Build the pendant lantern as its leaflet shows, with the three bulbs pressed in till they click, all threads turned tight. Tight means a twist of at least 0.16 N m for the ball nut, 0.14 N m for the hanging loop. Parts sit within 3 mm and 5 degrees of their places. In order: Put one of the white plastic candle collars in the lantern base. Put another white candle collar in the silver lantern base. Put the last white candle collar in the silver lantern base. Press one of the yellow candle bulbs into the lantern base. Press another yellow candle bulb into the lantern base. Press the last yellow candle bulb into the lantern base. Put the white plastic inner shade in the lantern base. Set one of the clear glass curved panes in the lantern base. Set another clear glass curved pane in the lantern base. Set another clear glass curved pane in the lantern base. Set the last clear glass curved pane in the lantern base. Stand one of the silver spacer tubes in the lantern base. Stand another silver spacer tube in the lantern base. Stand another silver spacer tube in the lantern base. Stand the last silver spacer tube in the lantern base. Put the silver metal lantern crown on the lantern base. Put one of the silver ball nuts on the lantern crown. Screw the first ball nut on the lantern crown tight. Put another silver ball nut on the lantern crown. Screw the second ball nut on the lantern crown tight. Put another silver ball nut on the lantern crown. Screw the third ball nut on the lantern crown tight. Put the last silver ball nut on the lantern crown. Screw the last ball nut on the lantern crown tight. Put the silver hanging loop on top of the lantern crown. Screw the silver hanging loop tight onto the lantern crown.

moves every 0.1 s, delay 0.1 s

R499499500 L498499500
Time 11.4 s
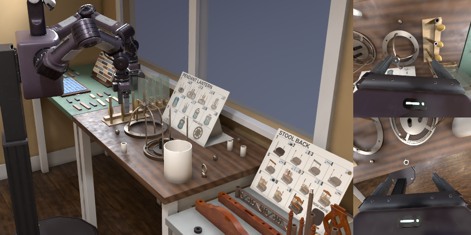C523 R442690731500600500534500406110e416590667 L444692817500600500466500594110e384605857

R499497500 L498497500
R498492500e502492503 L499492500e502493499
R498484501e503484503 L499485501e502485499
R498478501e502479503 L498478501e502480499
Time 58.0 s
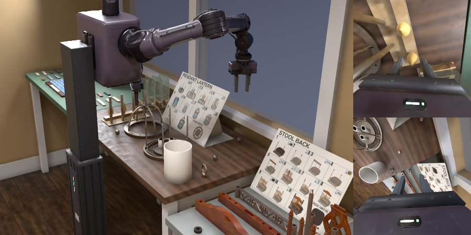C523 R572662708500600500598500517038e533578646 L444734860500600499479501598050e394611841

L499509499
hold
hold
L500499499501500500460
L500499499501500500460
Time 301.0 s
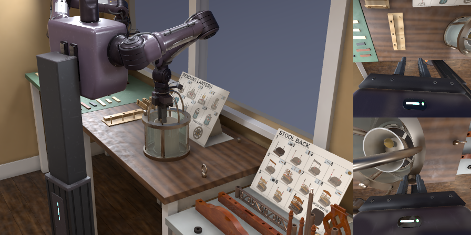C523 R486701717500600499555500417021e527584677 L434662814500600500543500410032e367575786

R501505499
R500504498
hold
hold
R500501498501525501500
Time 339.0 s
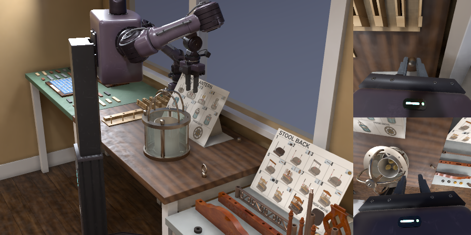C523 R519666721500600500570500428032e529572651 L505734876500600500590500543022e454615843

L499447498e485473509
L499447498e486476506
L499449499e489478504
L499457499
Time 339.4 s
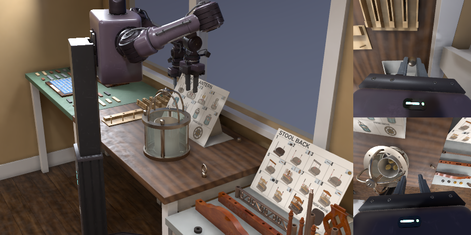C523 R519666720500600500570500428032e529572651 L505713876500600500590500543022e447606846

L499466498
L499480498
hold
hold
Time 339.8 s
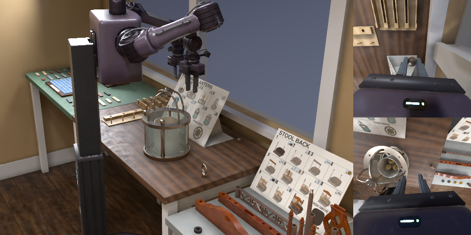C523 R519666720500600500570500428032e529572651 L505699876500600500590500543022e442600847

hold
hold
hold
B501500503
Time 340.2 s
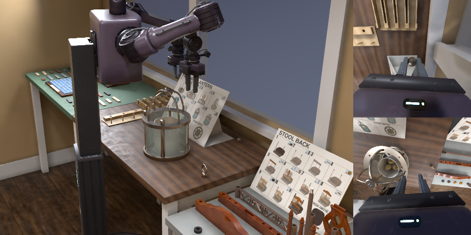C523 R519666721500600500570500428032e529572651 L505699876500600500590500543022e443600847

B502498513
B503496528
B505494542
B507493553
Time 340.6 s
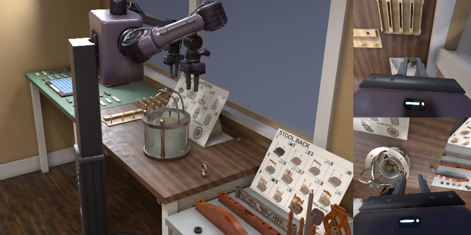C523 R520666726500600500575500434032e535572658 L494699880500600500586500550022e434600847

B509492562
B510491568
B510491570
B510491570
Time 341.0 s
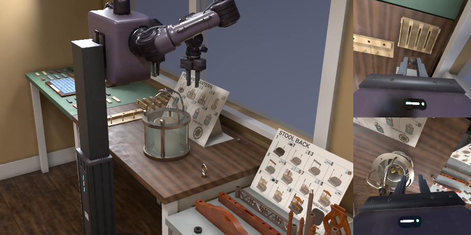C523 R521666743500600500587500451032e550572679 L464699888500600500574500567022e412600843

B509491567
B508492561
B507494551
L500498498 B505495539
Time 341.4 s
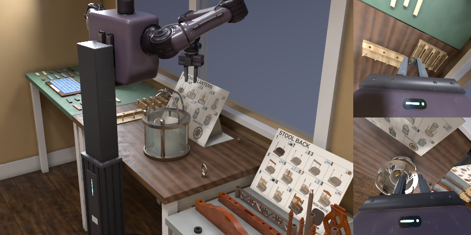C523 R519666756500600500594500467032e557572696 L438699890500600500562500579022e396600837

B503497526
B502498512
hold
hold
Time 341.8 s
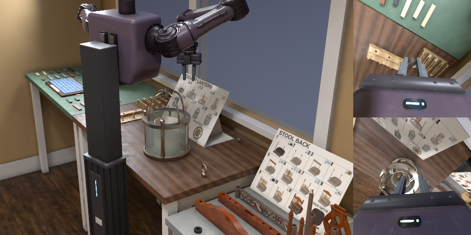C523 R517666761500600500596500473032e561572706 L428699889500600500556500583022e388600833

hold
hold
hold
R515499495 L508498484500498500500
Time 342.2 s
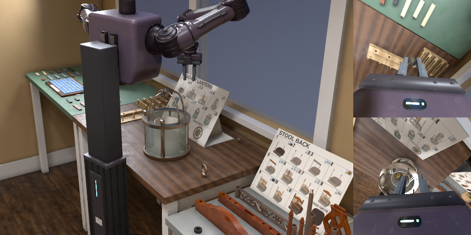C523 R517666761500600500596500473032e561572706 L428699889500600500556500583022e388600833

R532498491 L516496469500497500500
R543496488 L522494458500496500500
R548496487 L525494453500495500500
R550496487e504502472 L525495452500495500500
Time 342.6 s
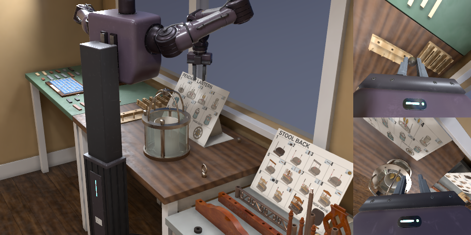C523 R532665758500600500596500473032e564574696 L436697876500600500552500585022e383600831

R550496489e502501475 L524496453500495500500
R549496490e502504478 L524497454499495500500
R549497489e501504482 L525496453499495500500
R550496489 L526495452500495500500
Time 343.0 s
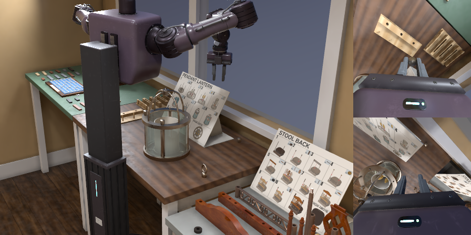C523 R554664753499600500596501473032e565575683 L447696855500600500545500589022e382600830

R550496488 L525495452500495500500e515497506
R549497487e500502494 L525496453499495499500e520496508
R548496488 L525495453499495500500e524497509
R541496490 L525496453500495500500e531499509
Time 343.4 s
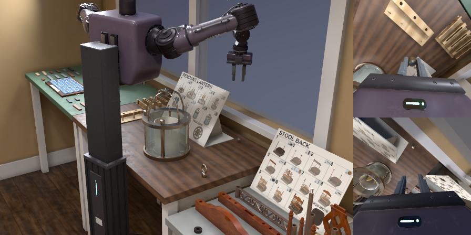C523 R577662748499600500596501473032e565577677 L458694834500600500538500593022e388599833

R531498492 L524497453500495500500e535500508
R516498496 L524495454500495500500e536499508
R504498499 L525495454499494499500e544492505
L524496453499494499500e549488502
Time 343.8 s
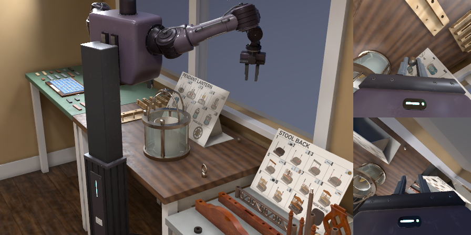C523 R589661746499600500596501473032e565577677 L470692813500600500531500595022e402599836

L523496453500495500500
L524495453500495500500e554494494
L525496453499495500500e554490490
L524496454500495500500e553495486
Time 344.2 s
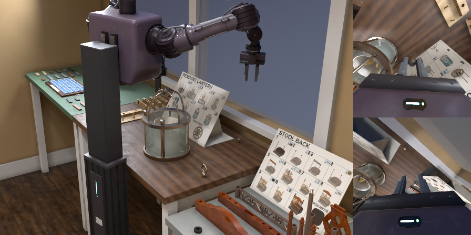C523 R588661746500600500596500473032e565577677 L481691792500600500523500597022e425595836

L524497454500495499500e550502483
L522503456499495499500e546508480
L520509461499495499500
L513515473500497499500
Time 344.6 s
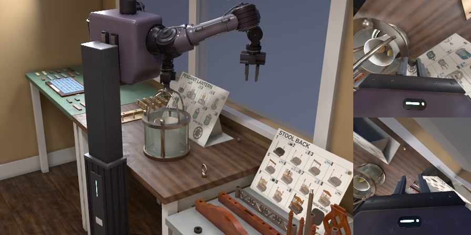C523 R589661745500600500596500473032e565577677 L493692770500600500514500599022e452596825

L506517485500498500500
L501511494
L499503499
hold
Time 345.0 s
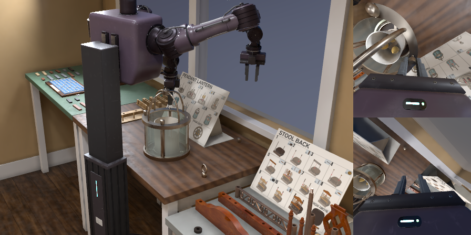C523 R589661746500600500596500473032e565577677 L495697766500600500512500599022e457600822

hold
hold
hold
hold
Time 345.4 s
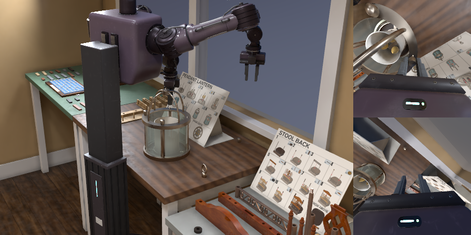C523 R588661746500600500596500473032e565577677 L495697766500600500512500599022e457600822

hold
R496499501 L497500501
L497501502
hold
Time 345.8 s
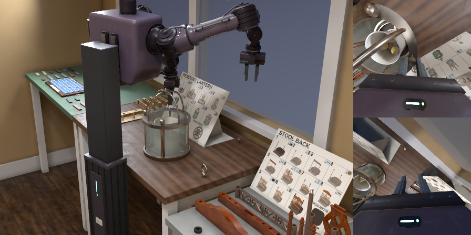C523 R588661746500600500596500473032e565577677 L495698767500600500512500599022e457600823

R498499500
hold
hold
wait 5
L498501499500490500500
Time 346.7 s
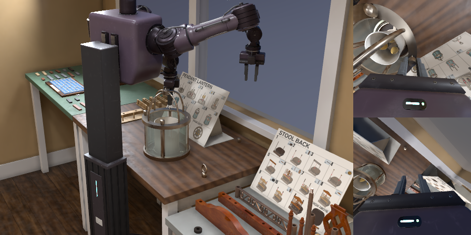C523 R588661746500600500596500473032e565577677 L495698767500600500512500599022e456600823

L498503499500479499500
L498504499500473499500
L498505499500473500500e501507499
L499505500500480500500
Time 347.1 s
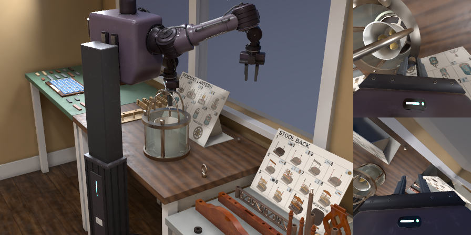C523 R588661746500600500596500473032e565577677 L494699767500600500480500598022e456603823

L498505500500488500500
L498505500500494500500
L498504500
L498503499
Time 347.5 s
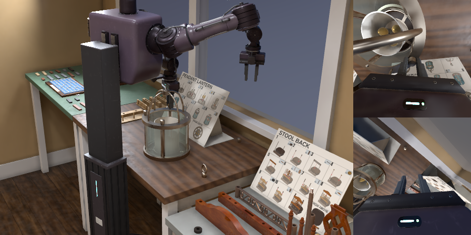C523 R588662746500600500596500473032e565576677 L494702767500600500464500593022e456606823

hold
hold
L498501499500525500500
L498501499500550500500
L498501499500558500500e506486496
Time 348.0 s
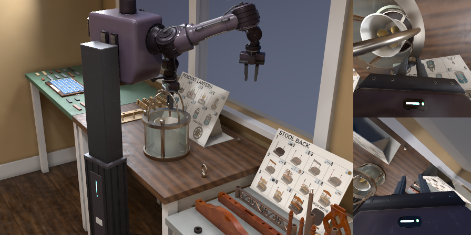C523 R588661746500600500596500473032e565576677 L494702767500600500489500599022e457604823

L498501499500559500500
L498501499500559500500e505483496
L498501499500559500500
L498501499500559500500
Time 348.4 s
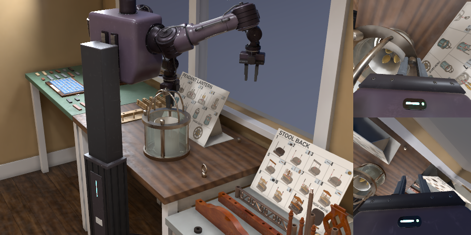C523 R588662746500600500596500473032e565577677 L494702767500600500571500571022e459597820

L498501499500559500500e506483493
L498501499500559500500
L498501499500559500500e506483492
L498501499500559500500
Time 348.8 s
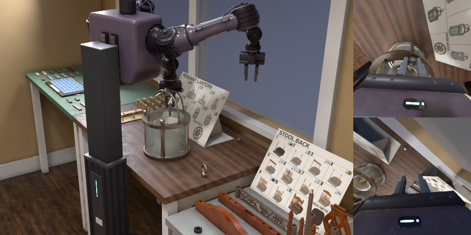C523 R588661746500600500596500473032e565577677 L494702767500600500599500489022e462589817

L498501499500559500500e506482490
L498501499499559500500
L498501499500559500500e507483487
L498501500500559500500
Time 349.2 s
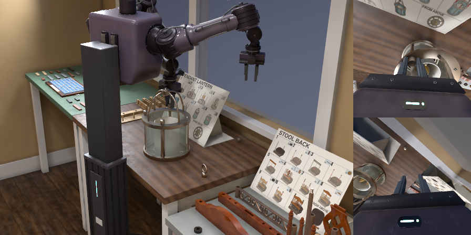C523 R588662746500600500596500473032e565577677 L494702767500600500563500422022e464583813

L498501500500559500500
L498501500500559500500e507484483
L498501500500559500500
L498501500500559500500e504493491
